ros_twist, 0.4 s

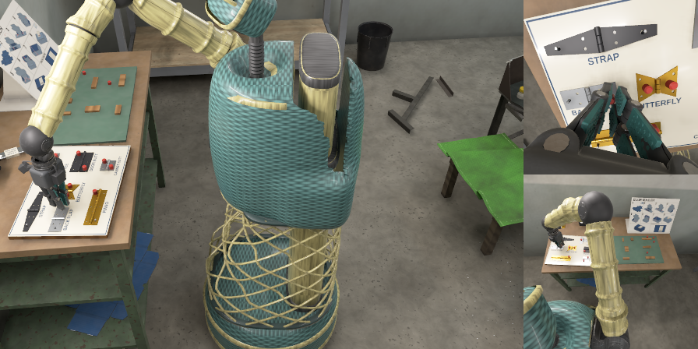R 637 228 61, -1 0 -100, -39 -92 1, 8. Base. Camera -41 1354 1208, 4 -74 -67, -100 -5 0

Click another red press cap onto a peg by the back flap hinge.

twist: {linear: {x: 0.001, y: 0.000, z: -0.024}, angular: {x: 0.00, y: 0.00, z: 0.00}}
gripper: {position: 0.005}
cmd_vel: {linear: {x: 0.000, y: 0.000}, angular: {z: 0.000}}
